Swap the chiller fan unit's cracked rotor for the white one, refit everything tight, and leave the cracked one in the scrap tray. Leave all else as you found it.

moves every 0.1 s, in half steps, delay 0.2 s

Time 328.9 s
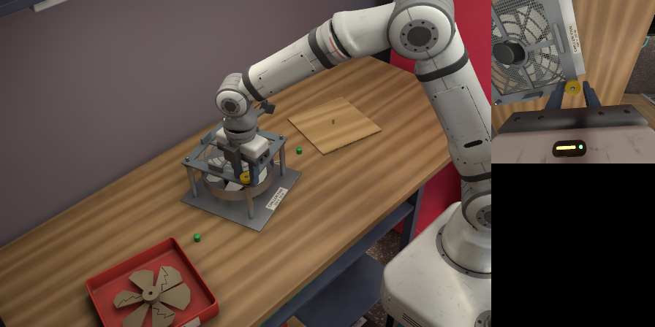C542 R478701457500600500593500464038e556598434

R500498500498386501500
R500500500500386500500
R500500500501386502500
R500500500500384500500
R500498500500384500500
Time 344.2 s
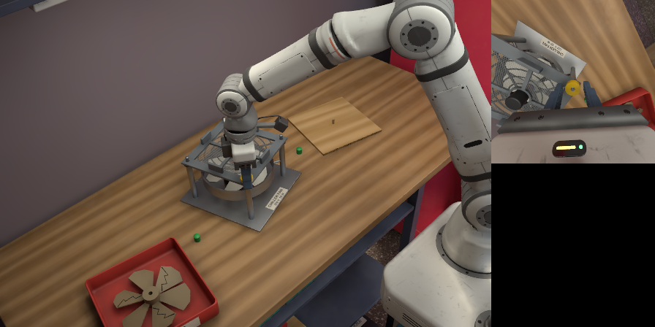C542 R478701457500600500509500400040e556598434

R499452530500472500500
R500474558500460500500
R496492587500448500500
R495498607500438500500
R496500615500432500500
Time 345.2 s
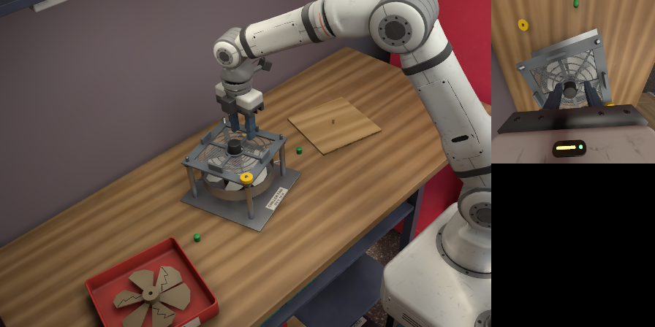C542 R476693495500600499581500441043e551605452

R498502614501430502500
R495506613501430502500
R496522608502432499500
R496546598502432499500
R498576573500430500500
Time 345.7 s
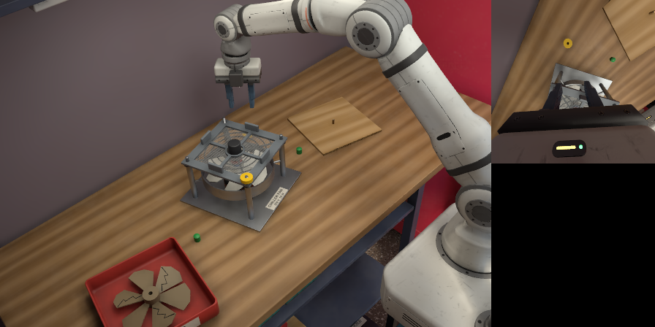C542 R474694527500600500600500506043e544619469

R498594546501432502500
R499602520503436501500
R500596506503442501500
R502578499500452500500
R502556499500464500500
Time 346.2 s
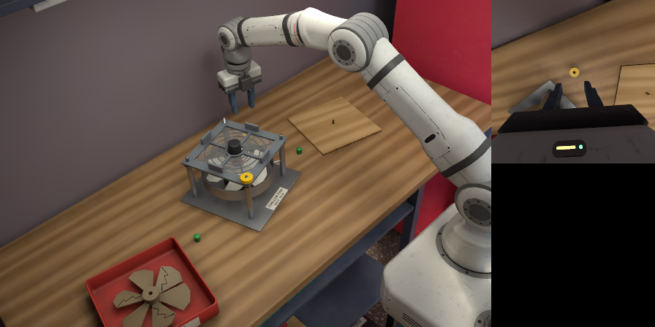C542 R474718539500600500580500560043e539631479

R499532498500478500500
R499516498
R500506500500498500500
hold
R500498500
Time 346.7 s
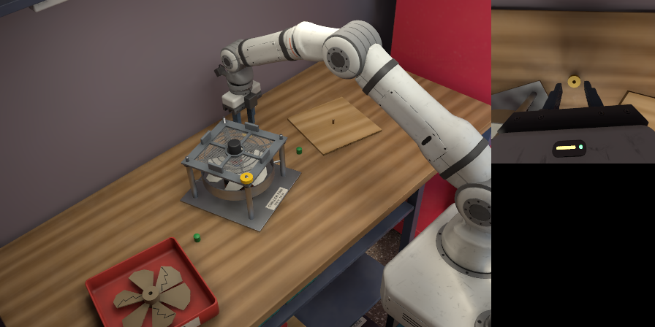C542 R474726539500600500568500574043e538635480

hold
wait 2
R502516499
R504530499
R504536500501500502500
R501528502
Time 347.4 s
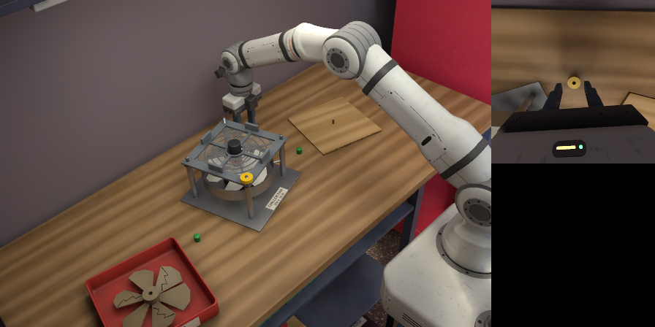C542 R474730538500600500568500574043e537636481

R500518500
R500512500
hold
hold
R500500500500500500476
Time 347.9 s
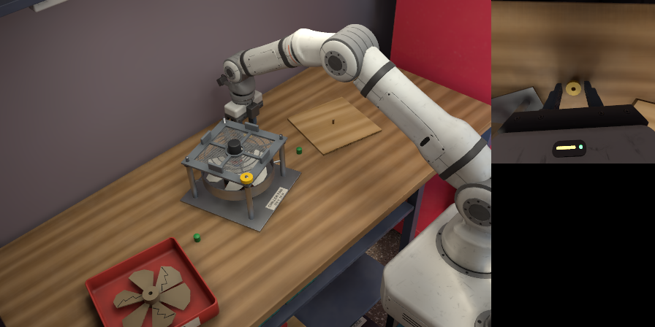C542 R474734539499600500568500574043e537637481

hold
hold
hold
hold
hold
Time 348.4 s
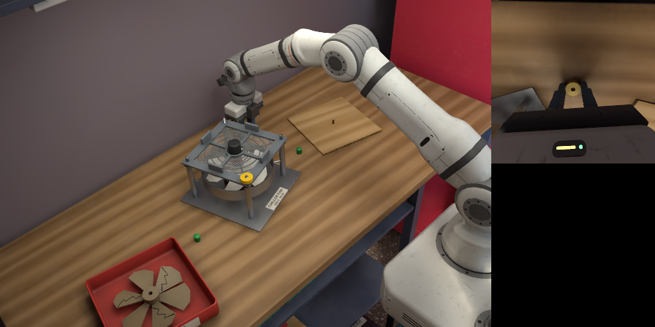C542 R474734539500600500568500574028e537637482

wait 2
R499472498502490499500
R499446498502472499500
R501426497500438500500
R502424499499408498500
R501420502499392498500
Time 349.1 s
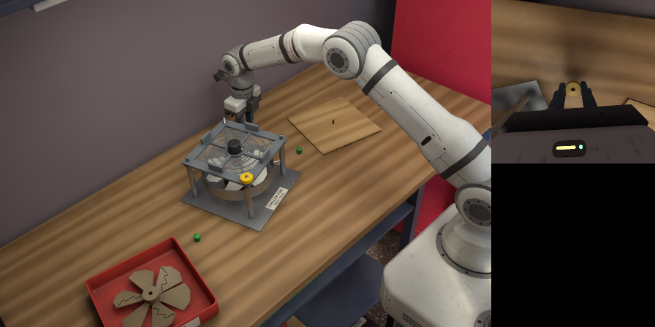C542 R474723538500600500542500591028e538633480

R500420500500390500500
R502420499500388500500
R501420497500388500500
R495422491500388500500
R492424484500388500500
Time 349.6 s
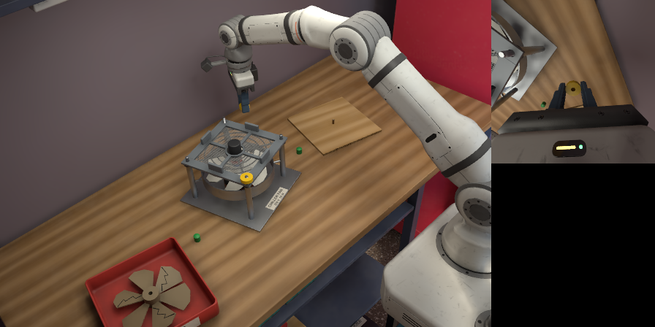C542 R474702538500600500446500584028e541627477

R486432469502388499500
R479440456502388499500
R473458444500388500500
R468472437500390500500
R468488437500396500500
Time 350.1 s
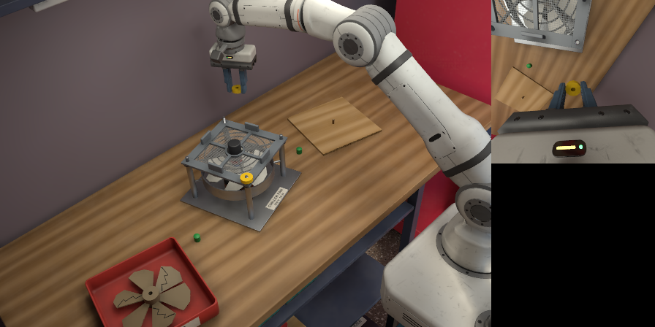C542 R469688528500600500400500500028e542622471

R469494441500406500500
R476500453500426500500
R483500466500444500500
R490498478498466501500
R496498489498484501500
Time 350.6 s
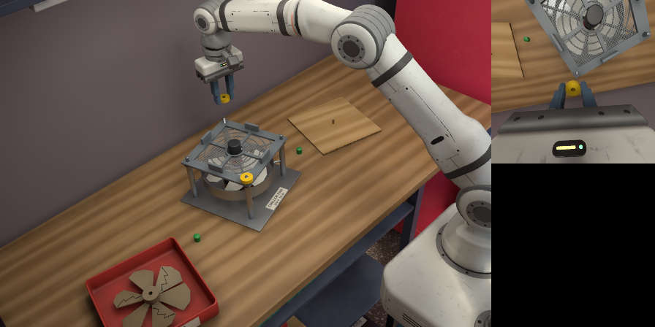C542 R463687516500600501421500438028e540619464

R499500496500494500500
hold
hold
hold
hold
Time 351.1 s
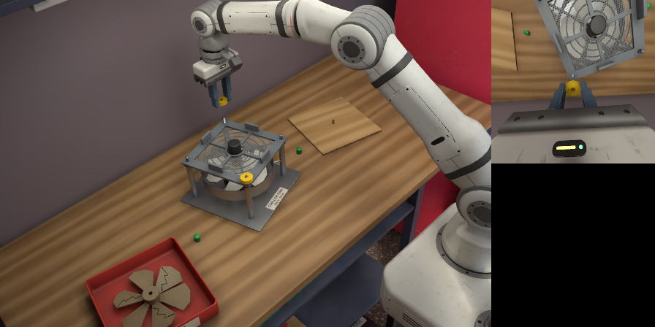C542 R462686515500600500426500432028e539619463

R500524500
R500546500
R500550500
R500536500
R502518499
hold
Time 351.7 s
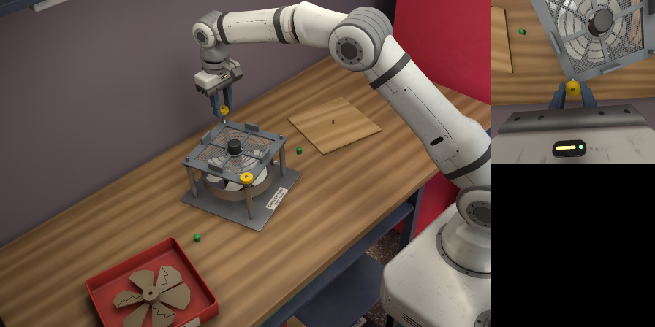C542 R462696515500600500426500432028e538620464

R500500500
hold
hold
R500504500
R502508499
R500512500
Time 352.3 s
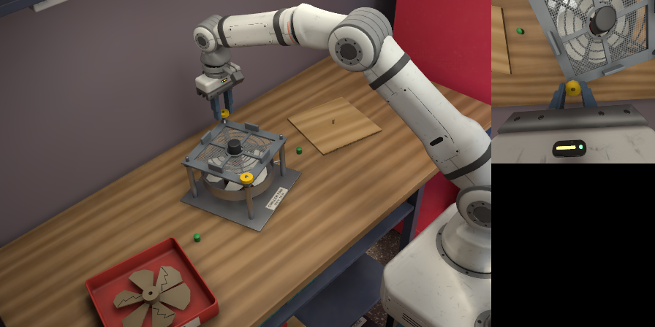C542 R462697515500600500426500432028e538620464

R500512500
R500512500
R500510500
R502510499
R502510499
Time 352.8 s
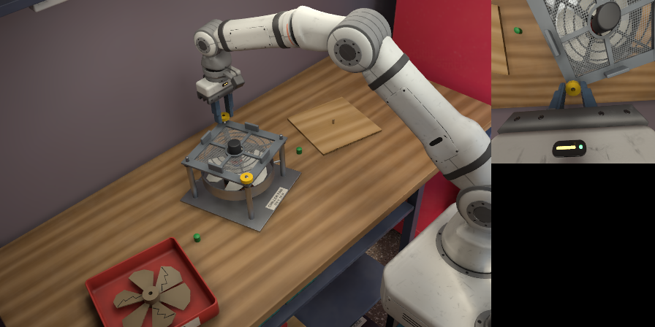C542 R462700515500600500426500432028e538621464

hold
hold
R502506499499546498500
R502506499498592501500
R502506499498614501500
R502506499497616499500
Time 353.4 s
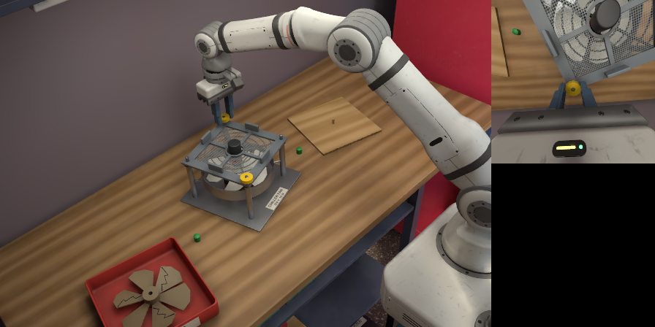C542 R462700515500600501409500458028e538621464

R502506499497618499500
R502506499498618501500
R502506499500618500500
R504506500497616499500
R504506499498616501500
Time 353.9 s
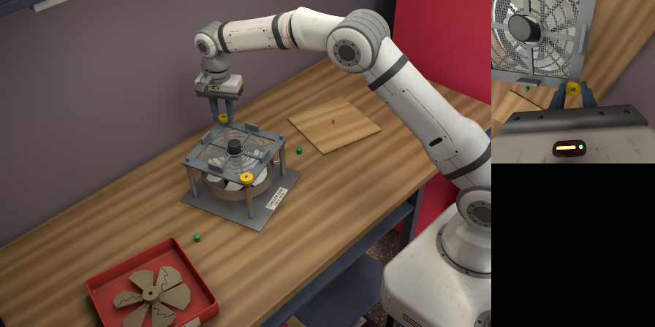C542 R462700515500600501418499557028e538621464

R504506499499618498500
R504506499499618498500
R506506498497616499500
R506506498497616499500
R506506498497618499500
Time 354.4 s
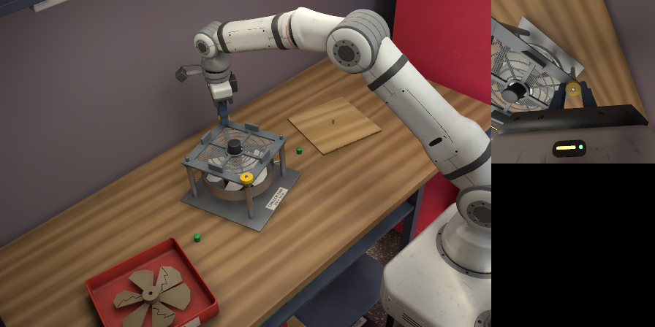C542 R462700515499600501507499600028e538621464

R505506496497618499500
R505506496497616499500
R505506496497616499500
R502506495497616499500
R502506495498618501500
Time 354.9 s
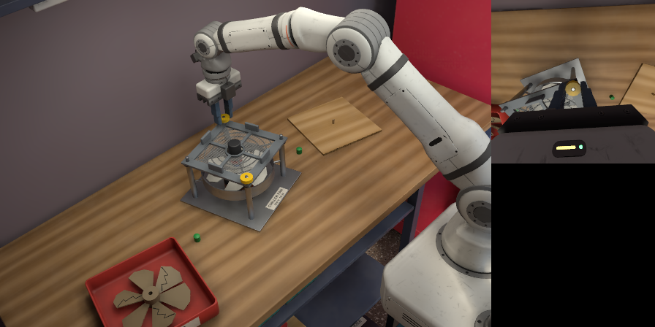C542 R462700515500600501590500545028e538621464

R502506495498618501500
R502506495498616501500
R500506496498616501500
R500506496496616501500
R500506496498618501500
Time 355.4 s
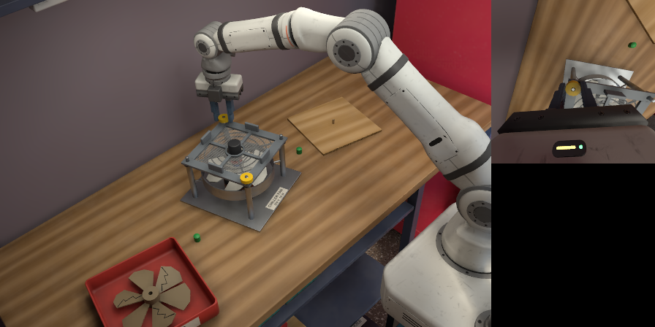C542 R462700515500600501584500446028e537621464

R500506496498618501500
R499506496498616501500
R499506496498616501500
R499506496500610500500
R499506498500572500500
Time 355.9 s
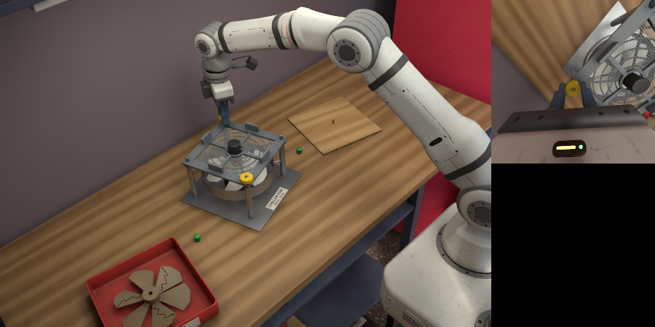C542 R462700515500600500496500400028e538621465

hold
hold
hold
R497504499500500500510
R497502499500494500500
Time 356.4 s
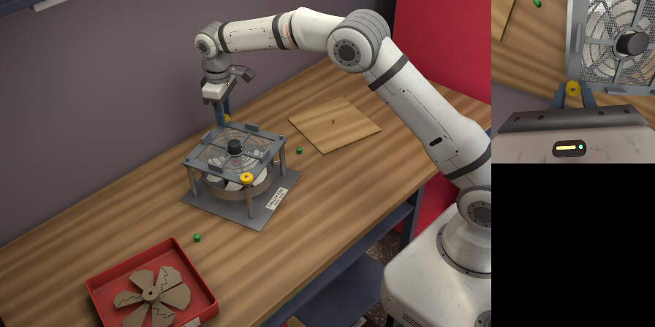C542 R462700515500600500465500406028e538621464

R497500499500454500500
R500498500500412500500
R500498500500390500500
R500500500500386500500
R500500500500386500500
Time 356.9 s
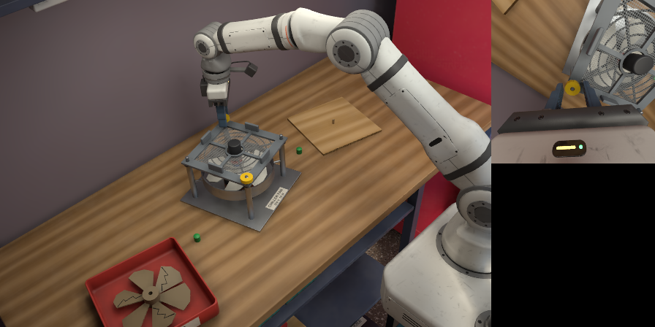C542 R462701515500600500516500401038e537621465

R502498499500386500500
R500498500500386500500
R500500500500384500500
R500500500500384500500
R502500499500386500500
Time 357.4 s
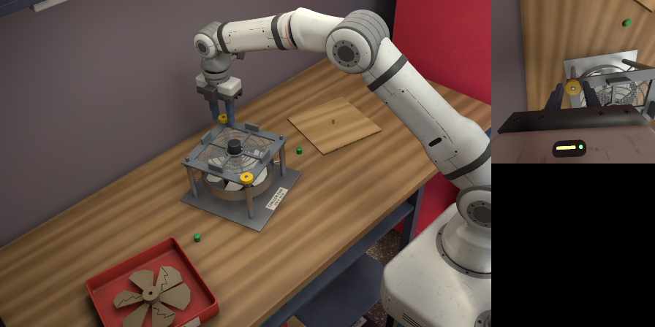C542 R462701515500600500593500463038e537621465

R502500499500386500500
R500500500500386500500
R500500500500384500500
R500500500500384500500
R500498500500386500500
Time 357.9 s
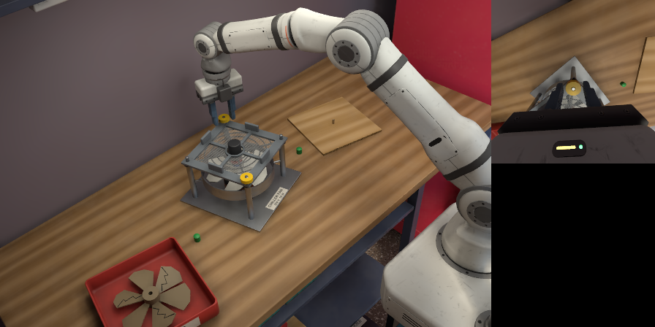C542 R462701515500600500579500561038e537621465

R500498500500386500500
R500500500500386500500
R502500499501386502500
R500500500501384502500
R500498500502384499500
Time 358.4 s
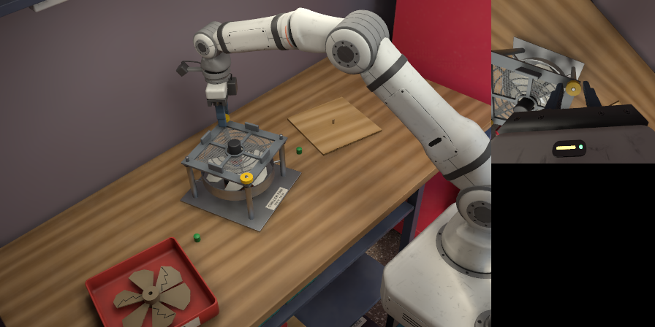C542 R462701515500600500489500599038e537621465

R500500500502386499500
R499500498500394500500
R502500499500430500500
hold
hold
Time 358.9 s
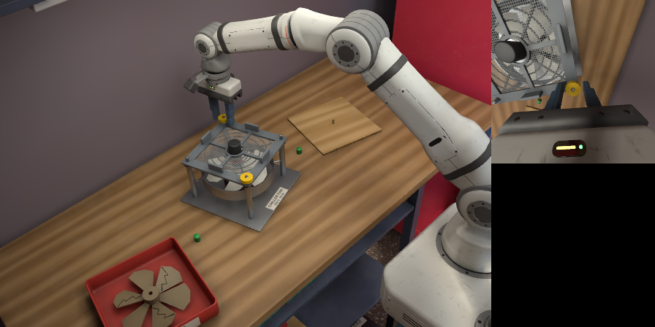C542 R462701515500600500414500552038e537621465

R500498500500500500483
hold
hold
hold
R500500500500508500500
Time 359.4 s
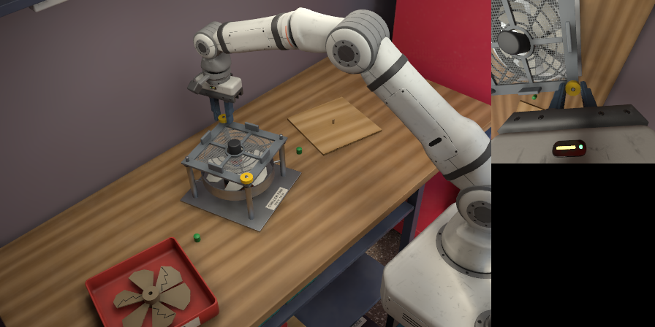C542 R462701515500600500413500550027e537621465

R500500500500546500492
R500500500500588500500
R500500500500610500500
R500500500500614500500
R499500498500616500500
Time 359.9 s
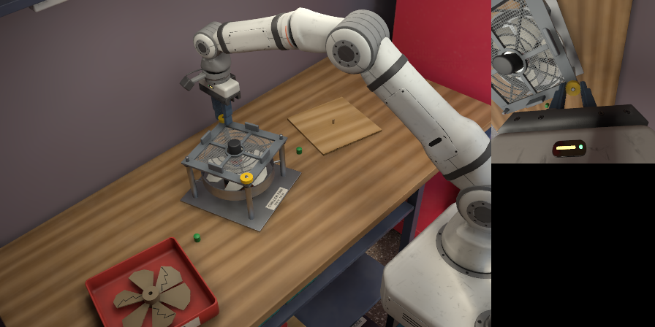C542 R462701515500600500459500591027e537621465

R501500497500616500500
R501500497498614501500
R501500497498614501500
R501500497500616500500
R501500497500616500500
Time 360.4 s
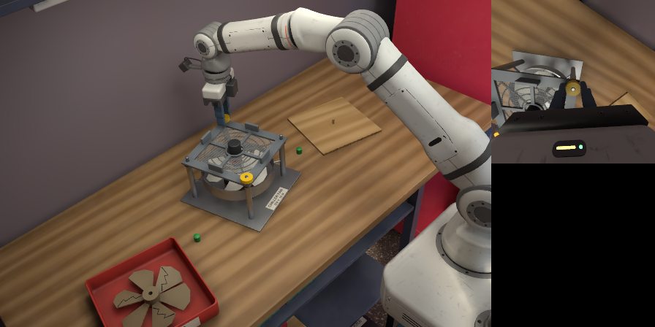C542 R462701515500600500557500582027e537621465

R501500497498614501500
R501500497498614501500
R499500498500614500500
R499500496498616501500
R499500496498616501500
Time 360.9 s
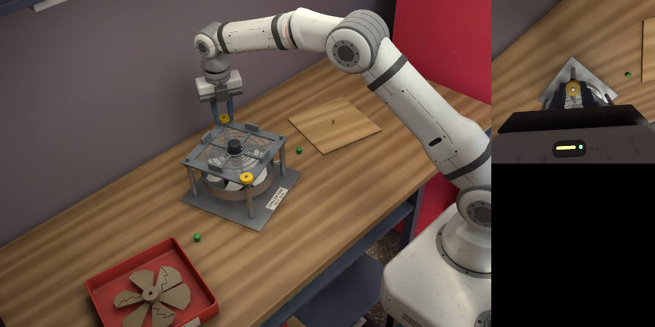C542 R462701515500600500600500503027e537621465

R499500496500614500500
R499500496500614500500
R499500496501616502500
R499500496501616502500
R499500496498614501500
